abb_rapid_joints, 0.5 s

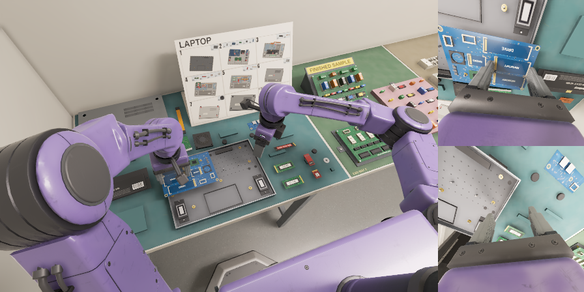R joints 78 39 103 107 -56 -121 -115, 469 -112 72, 0 0 -100, 68 -73 0, 72. L joints 147 11 16 113 -17 -47 44, 459 188 58, 0 1 -100, -1 100 1, 71. Torso joints 722. Base. Camera 123 174 712, 50 -19 -84, -33 -95 2
T_ROB_R: MoveAbsJ [77.9,38.7,102.8,107.1,-56.4,-120.7,-114.7], vmax, fine, tool0;
T_ROB_R: g_MoveTo 72.0;
T_ROB_L: MoveAbsJ [146.7,10.7,16.0,113.4,-16.8,-46.6,43.9], vmax, fine, tool0;
T_ROB_L: g_MoveTo 71.5;
Set_torso [721.6];
Set_base [0.0,0.0,0.0];

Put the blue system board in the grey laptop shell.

T_ROB_R: MoveAbsJ [77.8,38.8,102.9,107.1,-56.4,-120.7,-114.8], vmax, fine, tool0;
T_ROB_L: MoveAbsJ [143.3,8.3,17.3,111.4,-17.1,-43.8,44.1], vmax, fine, tool0;
T_ROB_L: g_MoveTo 66.0;
